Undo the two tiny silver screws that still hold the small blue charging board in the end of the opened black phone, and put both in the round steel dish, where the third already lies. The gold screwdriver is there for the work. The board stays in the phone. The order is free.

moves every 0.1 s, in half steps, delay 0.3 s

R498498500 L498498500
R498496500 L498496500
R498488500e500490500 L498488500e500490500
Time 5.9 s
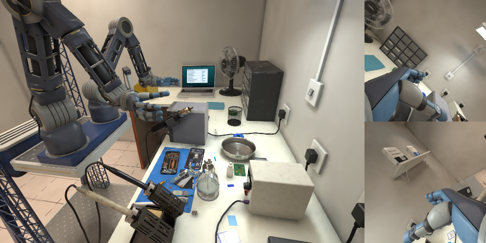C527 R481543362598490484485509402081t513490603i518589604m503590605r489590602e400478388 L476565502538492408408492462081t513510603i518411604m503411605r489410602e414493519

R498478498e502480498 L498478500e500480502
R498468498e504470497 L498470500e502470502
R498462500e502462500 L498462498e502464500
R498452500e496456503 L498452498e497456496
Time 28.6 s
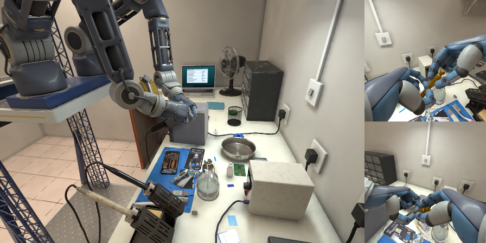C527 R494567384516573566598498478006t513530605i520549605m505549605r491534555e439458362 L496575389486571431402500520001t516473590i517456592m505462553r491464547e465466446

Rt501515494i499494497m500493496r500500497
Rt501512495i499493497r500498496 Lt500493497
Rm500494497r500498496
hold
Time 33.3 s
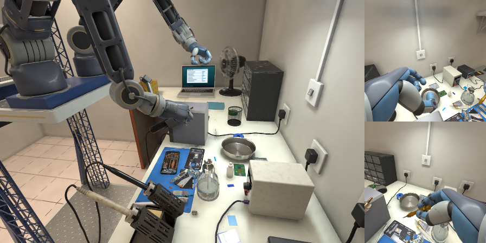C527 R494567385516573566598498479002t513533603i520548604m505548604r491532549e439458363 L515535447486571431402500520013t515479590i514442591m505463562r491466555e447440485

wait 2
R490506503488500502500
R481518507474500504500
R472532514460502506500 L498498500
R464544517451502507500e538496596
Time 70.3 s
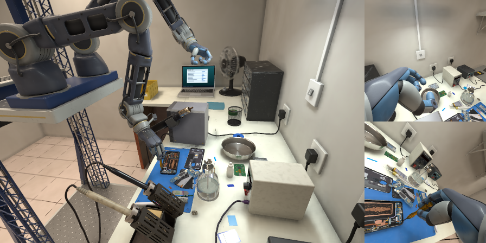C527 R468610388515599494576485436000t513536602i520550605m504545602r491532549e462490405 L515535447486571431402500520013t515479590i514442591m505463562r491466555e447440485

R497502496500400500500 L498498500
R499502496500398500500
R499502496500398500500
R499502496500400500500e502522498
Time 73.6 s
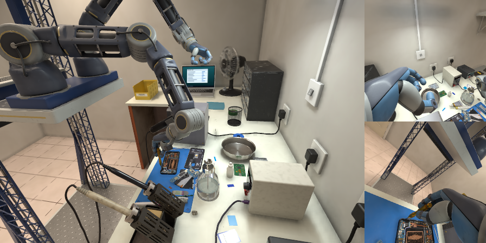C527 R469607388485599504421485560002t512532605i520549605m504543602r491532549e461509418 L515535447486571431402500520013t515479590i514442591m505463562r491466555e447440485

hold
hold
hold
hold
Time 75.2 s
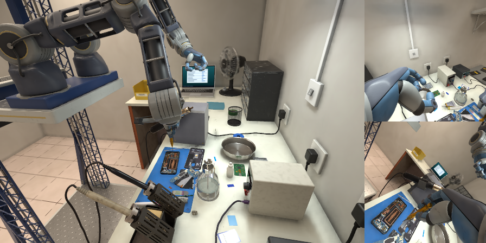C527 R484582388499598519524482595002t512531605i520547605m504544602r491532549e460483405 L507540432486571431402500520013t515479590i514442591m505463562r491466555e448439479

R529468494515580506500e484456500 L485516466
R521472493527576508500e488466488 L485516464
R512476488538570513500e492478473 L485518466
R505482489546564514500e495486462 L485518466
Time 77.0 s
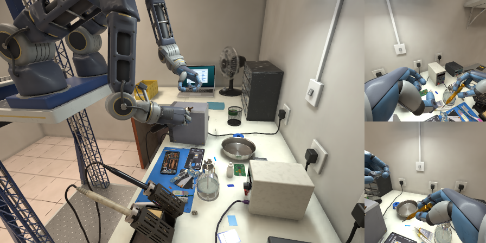C527 R494569384531565570594489468002t512531605i520547605m504544602r491532549e454469388 L500553410486571431402500520013t515479590i514442591m505463562r491466555e456447465

L498498502
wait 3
L491524477
L485548452
L484556444
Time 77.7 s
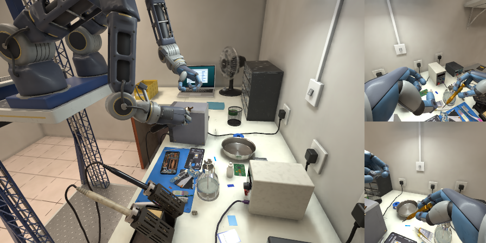C527 R494569384531565570594489468002t512531605i520547605m504544602r491532549e454469388 L500553410486571431402500520013t515479590i514442591m505463562r491466555e456447466

L486552447
L487550451
L487546453
L489538463
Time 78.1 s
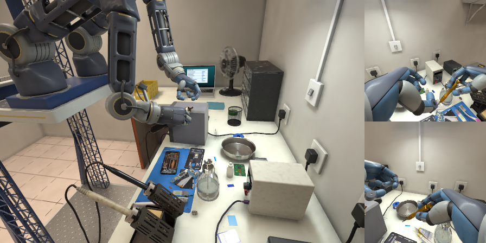C527 R494569384531565570594489468002t512531605i520547605m504544602r491532549e454469388 L498563401486571431402500520013t515479590i514442591m505463562r491466555e461456456

L492528471
L493518481
L496510486
L497506492
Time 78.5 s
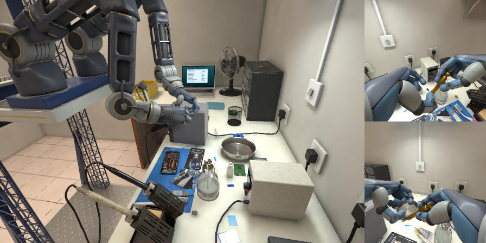C527 R494569384531565570594489468002t512531605i520547605m504544602r491532549e454469388 L496571392486571431402500520013t515479590i514442591m505463562r491466555e464463450

L497504496
hold
L498498500
hold
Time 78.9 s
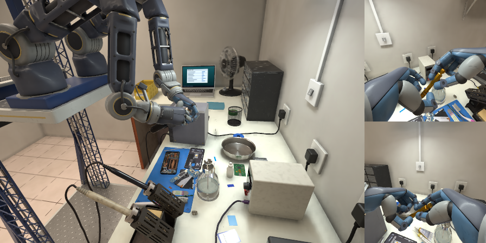C527 R494569384531565570594489468002t512531605i520547605m504544602r491532549e454469388 L495575389486571431402500520013t515479590i514442591m505463562r491466555e465466447

hold
Lt500495500i501505500
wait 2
Li500505500
Lt500499500i500505500
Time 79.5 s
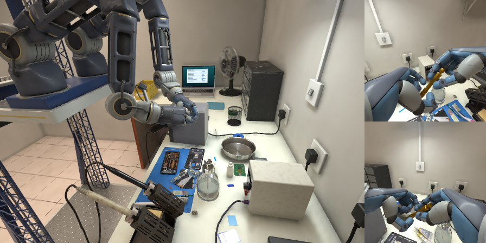C527 R494569384531565570594489468002t512531605i520547605m504544602r491532549e454469388 L495575389486571431402500520011t515477590i515444591m505463562r491466555e465466447

Lt499503500i500505500
Lt500504500i501505500
Li501505500
Li500503500
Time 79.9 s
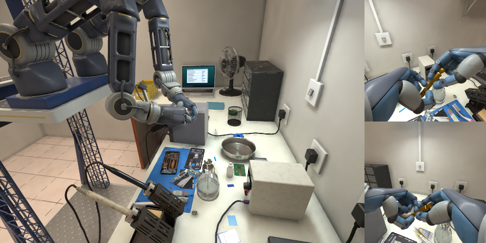C527 R494569384531565570594489468002t512531605i520547605m504544602r491532549e454469388 L495575389486571431402500520004t515474590i515450592m505463562r491466555e465466447

Lt500497500i500501499
Rt501503500 Lt500494498i500503497m500500498r500500498
Rt501506499 Lt501491497i502506496m500500497
Rt502508499 Li501506496r500500497
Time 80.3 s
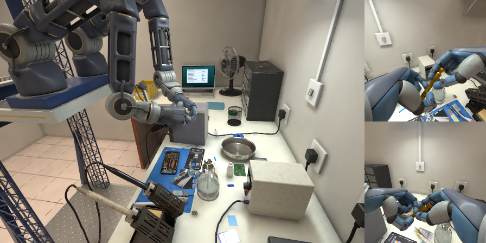C527 R494569384531565570594489468002t512530605i520547605m504544602r491532549e454469388 L496575389486571431402500520006t514477590i516454592m505463562r491466555e465466447

Rt502510497 Lt501493498i501507497m500500497
Rt502510497 Li501508496m500500497r500500498
Rt503511496m500499500 Lr500500498
Lm500500497r500500498
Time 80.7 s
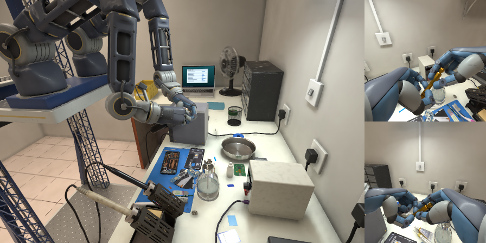C527 R494569384531565570594489468002t512532605i520547605m504544602r491532549e454469388 L496575389486571431402500520001t515473589i517455591m505463560r491466553e465466447

Lr500500498
Lm500500498r500499498
Rt501500500i499497499 Lm500500498r500499498
Rt499500500i500499500
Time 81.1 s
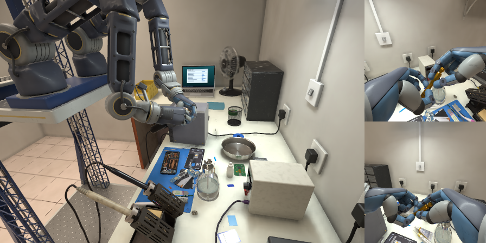C527 R494569384531565570594489468001t512533605i520548605m504545602r491532549e454469388 L496575389486571431402500520001t515472590i518454592m505463557r491466550e465466447

Rt500498500i500502500m500503500
Rt500497500i500505500m500505501 Lm500499499r500499499
Rt501490499i501510500m500512502r500500502
Rt501490499i500509500m501513502r500501504
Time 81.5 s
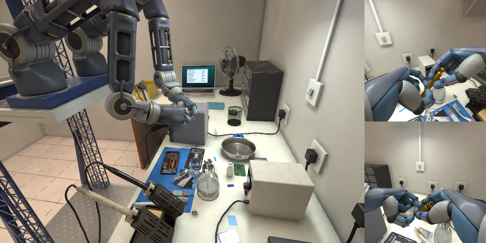C527 R494569384531565570594489468002t512531605i520548605m504544602r491532549e454469388 L496575389486571431402500520001t515472590i518455592m505463554r491465548e465466447

Rt501492498i499504500m501507501r500502505
Rt501497499m501502501
Rt500501500r500501503
Rm501500501
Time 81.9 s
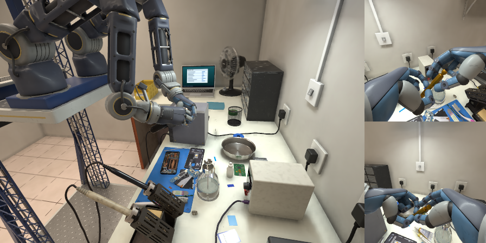C527 R494569384531565570594489468019t512523605i521556605m504554604r491532551e454469388 L495575389486571431402500520001t514472590i518455592m505462553r491464547e465466447

hold
hold
hold
R498494498499496504500
R499490496497490510500 Lt502494497
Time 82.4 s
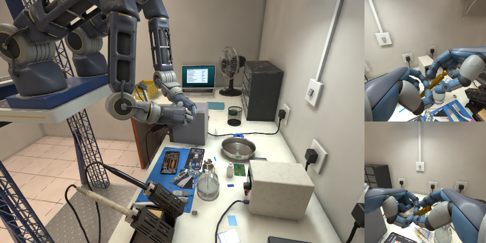C527 R494569384531565570594489468023t512522604i520557605m505557605r491533555e454469388 L495575389486571431402500520001t514472590i518456591m505462553r491464547e465466447

R499488496496488513500
R499488496494488513500
R499488496494488513500
R499488496494488511500
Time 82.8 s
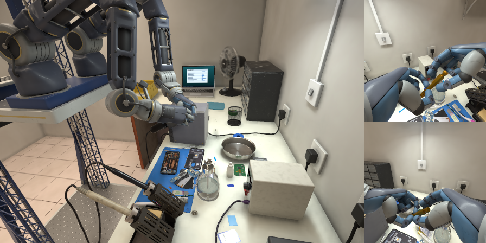C527 R494568384525567570596493473022t512522604i520557605m505557605r491533555e454467389 L495575389486571431402500520001t515472590i518456591m505462553r491464547e465466447

hold
R498496500498498502500
hold
Lt503493498i499508495
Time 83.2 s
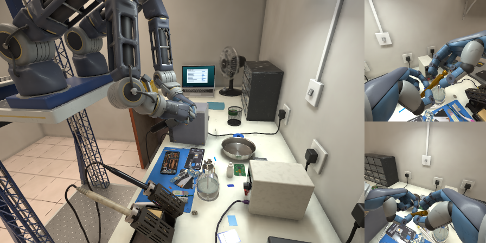C527 R494566383513572568598501481022t512522604i520557605m505557605r491533555e452463391 L495575389486571431402500520001t515472590i518456591m505462553r491464547e465466447

hold
R498498500
hold
R492498501499506494500e503504508
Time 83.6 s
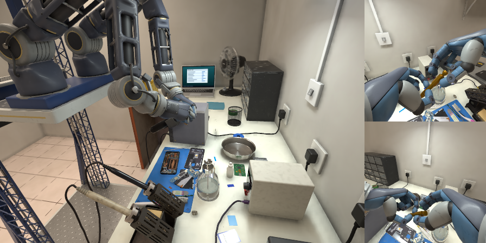C527 R494566383512572568598501481022t512522604i520557605m505557605r491533555e452463391 L495575389486571431402500520001t515472590i519456592m505462553r491464547e465466447

R488498504496512488500
R486500504494514487500
R486500504496512486500
R490500503497508492500
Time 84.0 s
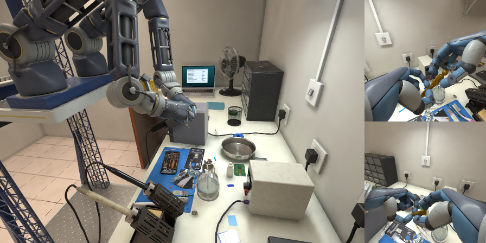C527 R493566383516572567598498478022t512522604i520557605m505557605r491533555e452463391 L495575389486571431402500520001t515472591i519456592m505462553r491464547e465466447

hold
hold
hold
Rt500504500i500496500m500495500
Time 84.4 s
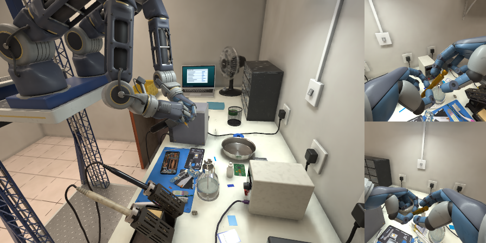C527 R492566383526573564595490471022t512522604i520557605m505557605r491533555e452463393 L495575389486571431402500520001t515472591i519456592m505462553r491464547e465466447

Lt503493496
Rt500504500m500495500
Rt500504500i500496500m500495500
Rt500504500i500496500m500495500
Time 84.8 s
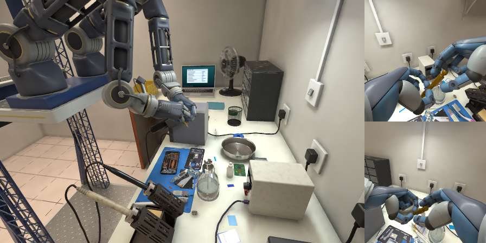C527 R492566383526573564595490471017t513524604i520554605m505553605r491533555e452463393 L495575389486571431402500520001t516473591i519456592m505462553r491464547e465466447

Rt500504500
Rt500504500i500496500
Rt500502500i500499500m500498499
Rt501510496i499495498m499494497r500500498
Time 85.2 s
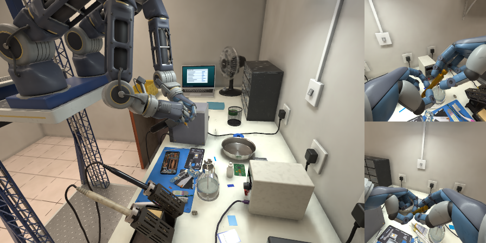C527 R492566383526573564595490471008t513528604i520550605m505548606r491533555e452463393 L495575389486571431402500520001t516473590i519457591m505462553r491464547e465466447

Rt502518492i498491496m499491495
Rt502518492i498490496r500500497
Rt502517493i498488496m500494498
Rt502517492i498486494r500500498
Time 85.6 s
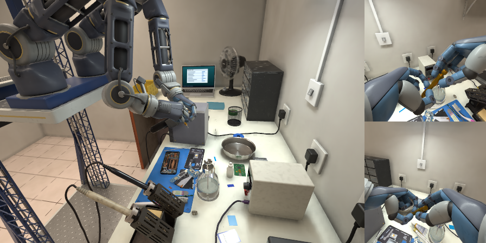C527 R492566383526573564595490471003t513532604i520550605m505545604r491534555e452463392 L495575389486571431402500520001t516473590i519457591m505462553r491464547e465466447

Ri497485494m500498500r500500498
Rt502516493i497485494r500500498
Rt501508497i498493498m500499500r500500499
Rt501500500i501500500m501500500r500500501
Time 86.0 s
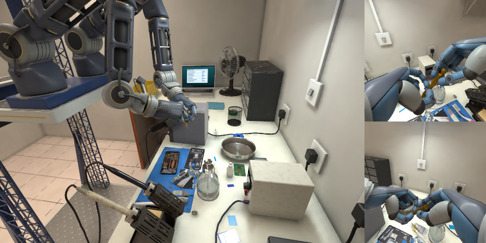C527 R492566383526573564595491471000t513534603i520550605m505541603r491534552e452463393 L495575389486571431402500520001t517473590i519456591m505462553r491464547e465466447

Rt500498500i501502500m500502500
Rt500496500i500504500m500505500
Rt499494500i500505500m500511501r500500502
Rt500493501i499504500m500514502r500500502
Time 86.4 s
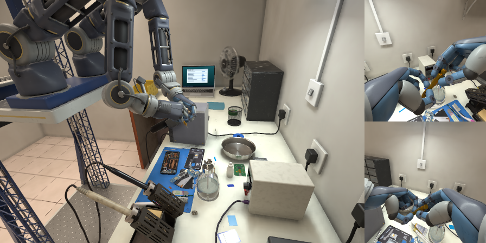C527 R492566383526573564595490471001t513532603i520551606m505541603r491534551e452463393 L495575389486571431402500520001t516473590i519456591m505462553r491464547e465466447

Rt500495501i500501500m500509502r500500503
Ri500499500
hold
hold
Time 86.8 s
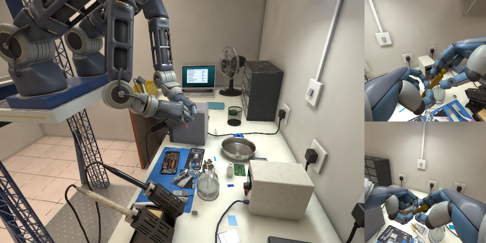C527 R492566383526573564595490471017t513526604i520556606m505554604r491533554e452463393 L495575389486571431402500520001t516473590i519456591m505462553r491464547e465466447

R498496502t500499500
R499494504
hold
hold
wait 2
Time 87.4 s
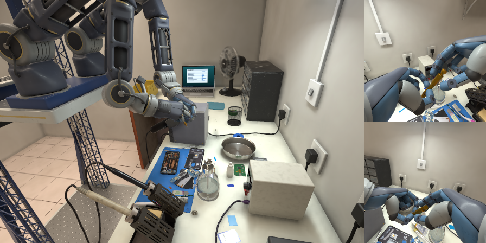C527 R492566384526573564595490471018t513524604i520555606m505554605r491534555e452463393 L495575389486571431402500520001t516473590i519456591m505462553r491464547e465466447

Rt500504501i500494500m500496501
hold
Rt500504500i500493499m500495500
Rt500506500m500495500
R498498502t501508497i499495498m500496498
Rt501515494i498492497m500493496r500500498
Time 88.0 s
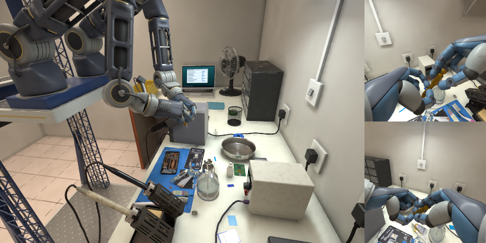C527 R492566384526573564595490471011t513527605i520550606m505551606r491534555e452463393 L495575389486571431402500520001t516473590i519456591m505462553r491464547e465466447

Rt502517493i498492497m500492495
Ri498492497r500500497
Rt502519492i498491497m499489495
Rr500500498
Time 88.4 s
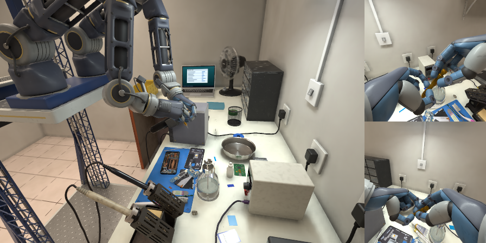C527 R492566384526573564595490471003t513532603i520546604m505549605r491534554e452463393 L495575389486571431402500520001t516473590i519456591m505462553r491464547e465466447

Rr500500498
Rt502517493r500500498
Rt501515494i498493497m500490495r500500498
Rr500498499
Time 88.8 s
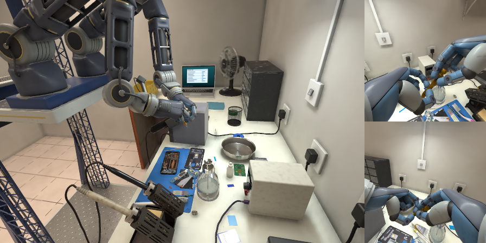C527 R492566384526573564595490471002t513533603i520545605m504549605r491534550e452463393 L495575389486571431402500520001t516473590i519456592m505462553r491464547e465466447

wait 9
Lt501496499i498504497
Lt501500500i500501500
Lt500502500i501498500
Lt500505501i502496500
R498498500 Lt499510500i502486500m500501502r500501502
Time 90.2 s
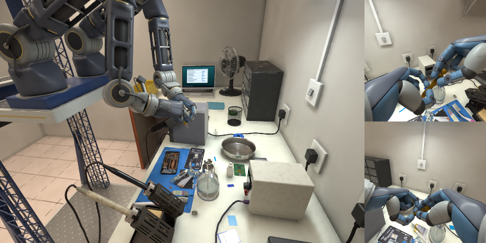C527 R492566384526573564595490471002t512533604i520545605m504549605r491532550e452463393 L495575389486571431402500520002t516473590i518456592m505462553r491464547e465466447

Lt498509500i499487500m500500505r500501504
Lt498503499i497490500m500500505r500502505
Lt499497500i496497500m500500505r500501505
Lt499496500m500501504r500501504
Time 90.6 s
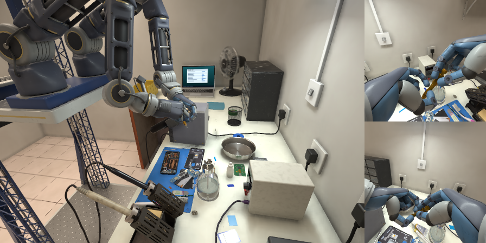C527 R492566384526573564595490471002t512533604i520545605m504548605r491532549e452463393 L495575389486571431402500520012t516480591i520448592m505463554r491465548e465466447

Li497500500m500501504r500500503
hold
hold
L500484512
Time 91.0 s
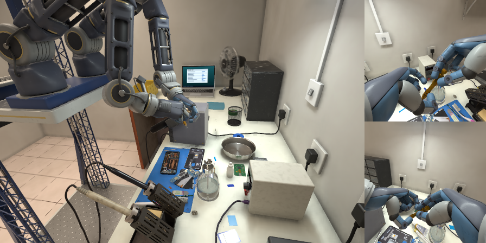C527 R492566384526573564595490471002t512533604i520545605m504548605r491532549e452463393 L495575389486571431402500520014t514480591i516442592m505463560r491466554e465466447

L504470528
L508456543e487460534
L514444557e483452547
L519434576e477442566
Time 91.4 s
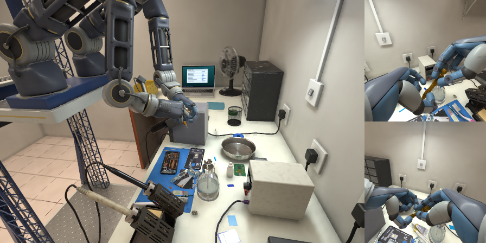C527 R492566384526573564595490471002t512533604i520545605m504548605r491532550e452463393 L496573391486571431402500520014t514479591i514442592m505464562r491466555e464464450

L525428589
L528430595
L530434599
L533436600
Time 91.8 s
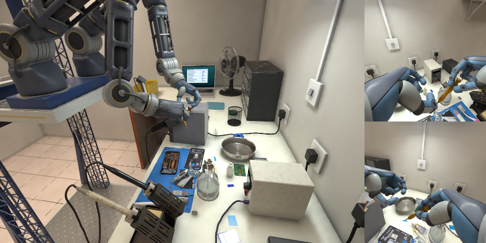C527 R492566384526573564595491471002t512533604i520545605m504548605r491532550e452463393 L500561404486571431402500520014t514479591i514442592m505464562r491466555e459452463

L535438600e466468559
L535440600e468474547
L532446598
L526458583
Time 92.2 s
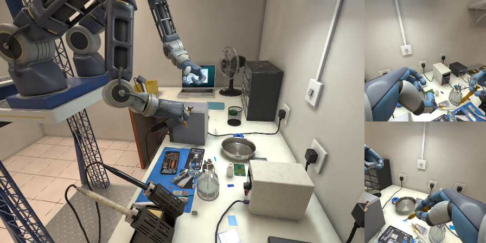C527 R492566384526573564595490471002t512533604i520545605m504548605r491532549e452463393 L506548423486571431402500520014t514479591i514442592m505464562r491466555e454445476

L518468558
L511482531
hold
hold
